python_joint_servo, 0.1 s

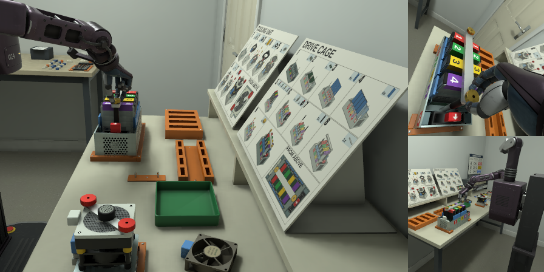R joints 116 64 -124 112 113 -43 -27, 454 -185 177, -1 -1 -100, 47 88 -2, 18, tips 12 24 104, 20 54 105, 5 55 105, -8 33 51, -18 32 46. Torso joints 648. Base. Camera 585 -1165 458, 13 92 -37, 99 -11 6
arm.servo_j([2.022, 1.116, -2.156, 1.952, 1.964, -0.755, -0.466])
arm.gripper.move(0.018)
arm.move_thumb(0.012, 0.024, 0.104)
arm.move_index(0.020, 0.054, 0.105)
arm.move_middle(0.005, 0.055, 0.105)
arm.move_ring(-0.008, 0.033, 0.051)
arm.move_little(-0.018, 0.032, 0.046)
torso.move(0.648)
base.move(0.000, 0.000, 0.000)

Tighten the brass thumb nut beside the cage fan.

arm.servo_j([2.082, 1.152, -2.207, 2.121, 1.475, -0.711, 0.300])
arm.gripper.move(0.003)
arm.move_thumb(0.015, 0.040, 0.099)
arm.move_index(0.018, 0.045, 0.102)
arm.move_middle(0.004, 0.046, 0.101)
arm.move_ring(-0.008, 0.033, 0.049)
arm.move_little(-0.017, 0.033, 0.044)
torso.move(0.649)
